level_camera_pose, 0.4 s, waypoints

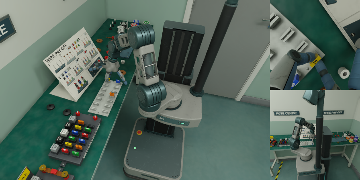R -140 827 953, -22 97 5, 24 0 97, 6, tips 0 -12 158, 124 0 138, 0 13 158, -124 0 138. Base. Camera 869, 3 70 71, 100 -5 0
R465707488478597505524500597006t500500500i500500500m500500500r500500500 B500500500

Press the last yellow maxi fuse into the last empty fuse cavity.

R464694482478597506524500597000t500525482i493500506m500462470r507500506
